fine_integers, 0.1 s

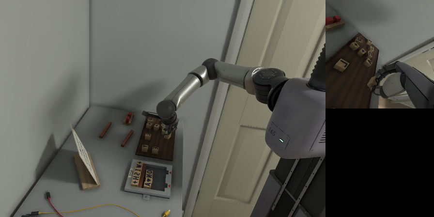R 323 -366 869, -4 -4 -100, -67 -74 6, 21, tips 12 24 105, 20 57 105, 5 57 105, -8 36 47. Base. Camera 681 500 1495, -30 -82 -48, -95 27 14
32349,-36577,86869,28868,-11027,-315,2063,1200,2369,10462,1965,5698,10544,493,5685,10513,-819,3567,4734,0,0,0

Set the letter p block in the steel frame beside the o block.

33639,-34710,87104,29850,-7962,-227,577,1321,3317,10227,1921,5280,10460,478,5286,10374,-817,3578,4717,-1,3,3
